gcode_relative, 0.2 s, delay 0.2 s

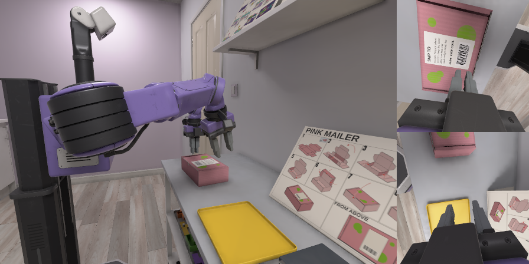R 486 -263 201, 32 23 -92, 94 7 34, 40. L 479 30 125, 0 0 -100, -100 -7 0, 10. Base. Camera 212 -817 362, 32 93 -16, 95 -32 0

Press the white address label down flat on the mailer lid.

T2 G91 G1 X-0.5 Y46.3 Z15.7 A0.2 B-0.1 C0.1 S40.4
